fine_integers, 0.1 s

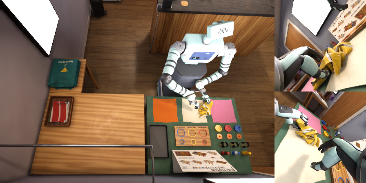R 463 -17 117, -1 0 -100, 54 84 0, 44, tips 12 11 104, 18 67 105, 3 68 105. L 407 159 45, 64 30 -71, -65 -28 -71, 40, tips 13 -13 105, 18 -66 106, 3 -65 106. Base. Camera 872 -626 1495, -37 4 -93, 0 100 4
46283,-1746,11711,-8880,-30073,-20,4393,1232,1122,10421,1823,6735,10546,317,6816,10515,40666,15857,4477,-20326,13224,-5355,4042,1293,-1262,10457,1792,-6584,10572,344,-6544,10564,0,0,0

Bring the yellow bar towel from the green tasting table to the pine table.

46266,-1762,11717,-8881,-30074,-10,4391,1245,1163,10420,1818,6706,10548,319,6832,10517,41828,16250,4432,-20324,13237,-5369,4008,1317,-1223,10457,1794,-6566,10571,342,-6535,10565,-6,16,1
